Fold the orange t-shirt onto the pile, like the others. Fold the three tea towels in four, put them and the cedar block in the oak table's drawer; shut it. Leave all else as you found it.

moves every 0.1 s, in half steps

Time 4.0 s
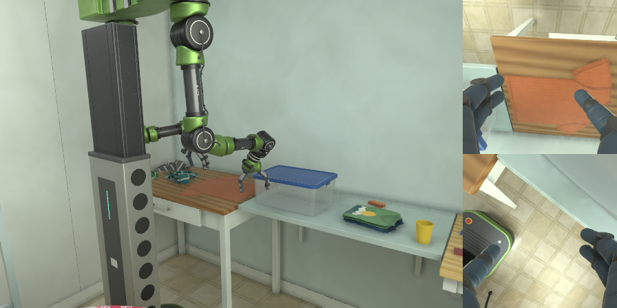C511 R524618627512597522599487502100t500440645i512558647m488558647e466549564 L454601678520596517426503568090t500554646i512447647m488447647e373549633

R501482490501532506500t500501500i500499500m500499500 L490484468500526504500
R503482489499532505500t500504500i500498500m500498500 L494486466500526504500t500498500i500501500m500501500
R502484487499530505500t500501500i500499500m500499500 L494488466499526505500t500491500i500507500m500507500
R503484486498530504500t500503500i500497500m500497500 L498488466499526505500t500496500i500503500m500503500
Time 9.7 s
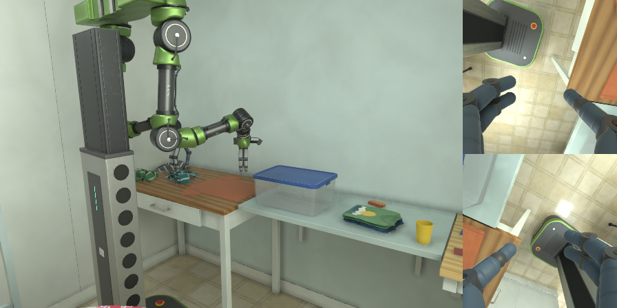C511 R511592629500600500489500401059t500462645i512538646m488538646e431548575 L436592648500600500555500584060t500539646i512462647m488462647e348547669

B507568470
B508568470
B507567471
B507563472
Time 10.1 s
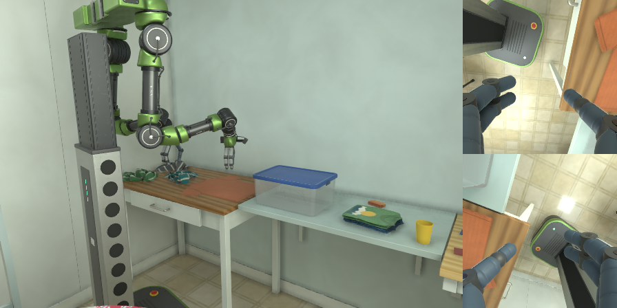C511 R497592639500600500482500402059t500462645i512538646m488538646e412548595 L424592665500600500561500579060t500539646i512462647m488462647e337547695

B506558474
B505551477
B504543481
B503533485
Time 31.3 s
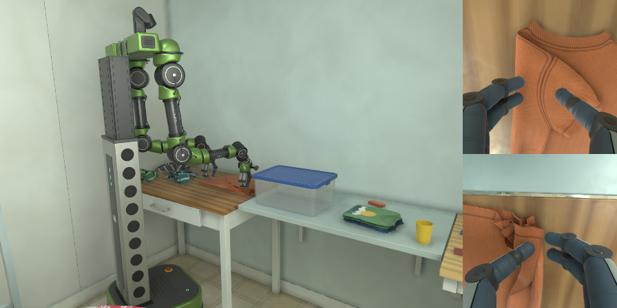C511 R518642715501600501448501414015t500484645i512516646m488516646e433581658 L462642774500600501566499575039t500529646i512472647m488472647e365581746

R495522496 L493524497
R497526499498500501500 L497526499
R497528499t500499500 L497528499
R497528499 L497526499
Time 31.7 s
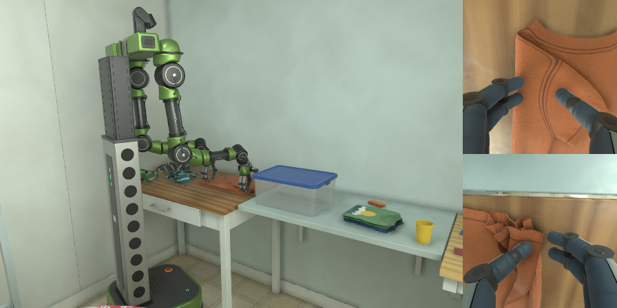C511 R518647715500600500448500414019t500481646i512518647m488518647e433581658 L462646774500600500566500575039t500529646i512472647m488472647e365581746

R500524500 L497524499
R500520500 L500520500
R500516500 L500516500
R497512499 L500514500
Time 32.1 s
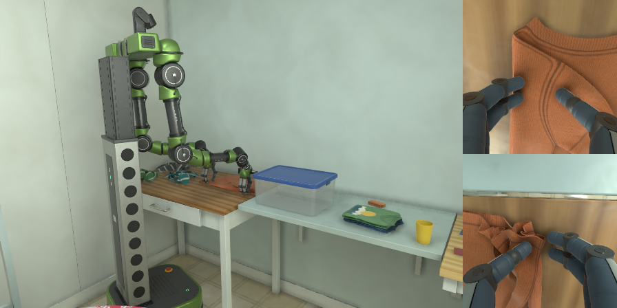C511 R518650715500600500448500414020t500481646i512518647m488518647e434581658 L462650774500600500566500575039t500529646i512472647m488472647e366581746

R497508499 L497510499
R497506499
L497504499i500499500
hold
Lt500501499
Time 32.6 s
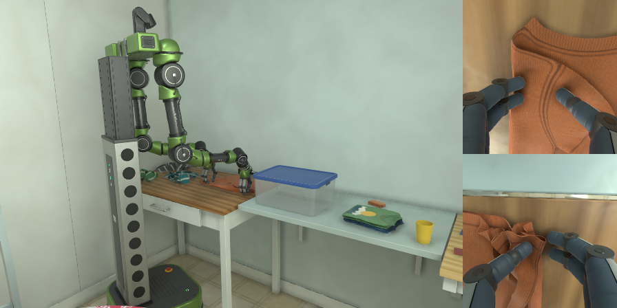C511 R518651715500600500448500414019t500482645i512518647m488518647e434581658 L462651774500600500566500575039t500529646i512473646m488472647e366581747

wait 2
R500502500t500502499i500498499m500497499 L497504499i500498501
R501502502t500509497i500492498m500492498 L497506499
R502502503t500501500i500499500m500499500
R500500504t500508498i500493498m500494498 Lt500501501
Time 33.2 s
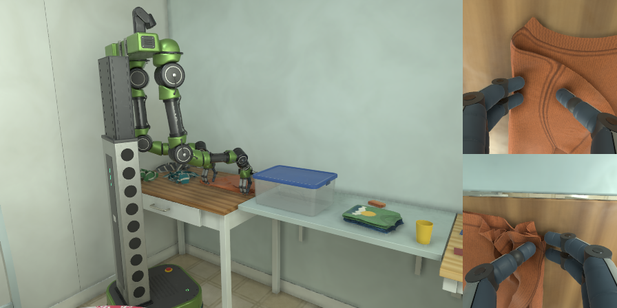C511 R518651715500600500448500414010t500487643i512514646m488513646e434581659 L462651774500600500566500575040t500529645i512473646m488472647e366581747

R501498506t500515493i500487495m500487495
R501498506t500521489i500482492m500482492
R503498505t500517491i500485494m500485494
R503498505i500488495m500487495 Li500497501
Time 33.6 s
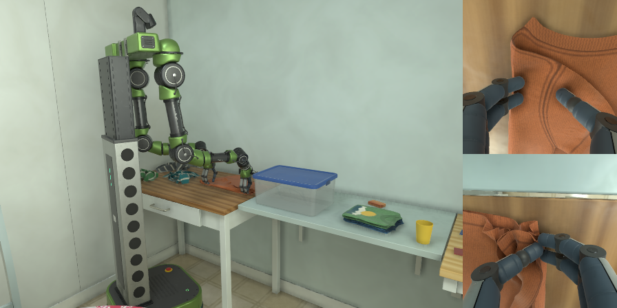C511 R518651716500600500448500414000t500495640i512506643m488507643e435581659 L462651774500600500566500575040t500529645i512473647m488472647e366581747

hold
R499498503t500514493
Ri500488495m500487494
hold
Ri500487494
Rt500515492
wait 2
Ri500487494m500486493
R495498496 L492504495500498500500i500497500
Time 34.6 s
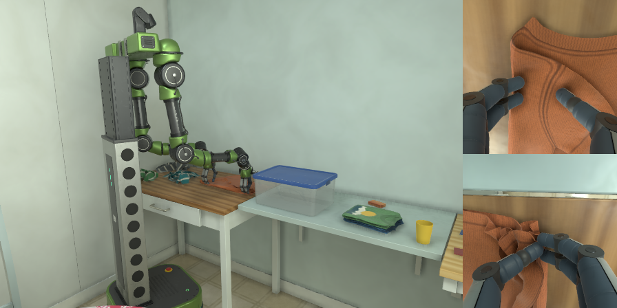C511 R519651717500600500448500414000t500496641i512506644m488506644e436581659 L462651774500600500566500575040t500529645i512472647m488472647e366581747

R488498488 L486504488
R482498481 L479504480
R477498477 L475504473i500497501m500499500
R475498478 L471504471500498500500i500497501
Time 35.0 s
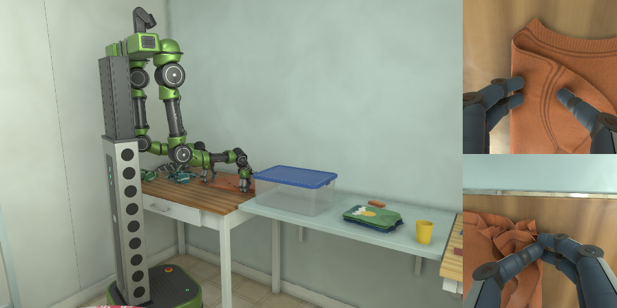C511 R517651715500600500448500414000t500496641i512505644m488506644e433581658 L460651773500600500566500576041t500530646i512472646m488473646e364581746

R475498478 L471504471
R477498477 L472504473
R477498477 L474504471t500499500m500498501
R477498477 L474504471500498500500
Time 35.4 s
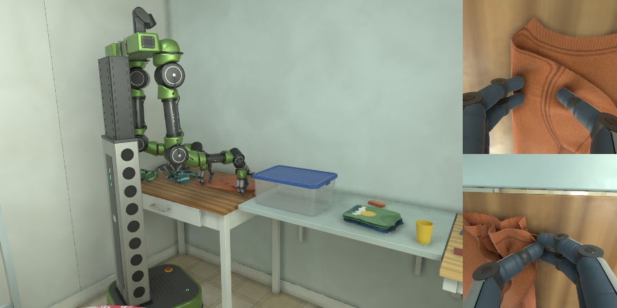C511 R513651711500600500448500414000t500496641i512505644m488506644e429581655 L456651768500600500565500576041t500530646i512472646m488473646e360581746

R477498477 L474504471m500497501
R477498477 L472504473
R477498477 L472504473
R477498477 L472504473498498501500
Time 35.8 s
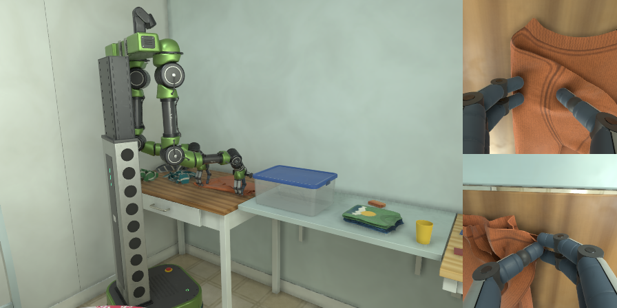C511 R509650707500600500448500414000t500496641i512505644m488506644e424581653 L452651764500600500564499577040t500530646i512472646m488473646e356581746

R477498477 L472506473t500499500i500498501m500497501
R477498477 L472504473
R477498477 L472504473500498500500m500496501
R477498477 L472504473
